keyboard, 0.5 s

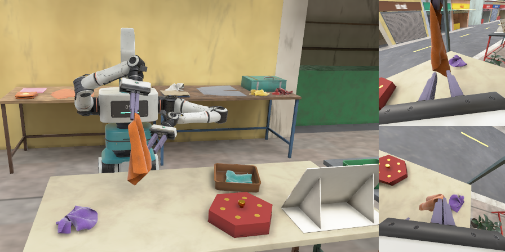R -223 411 1404, 3 80 -59, -93 -20 -32, 2. L -159 604 1520, -33 35 -88, -94 0 35, 31. Base. Camera 1606, 1 30 95, 100 -4 0

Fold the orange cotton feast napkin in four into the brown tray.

R> d8 s6 i3 e11 l8 x2 L> a1 f7 s2 q2
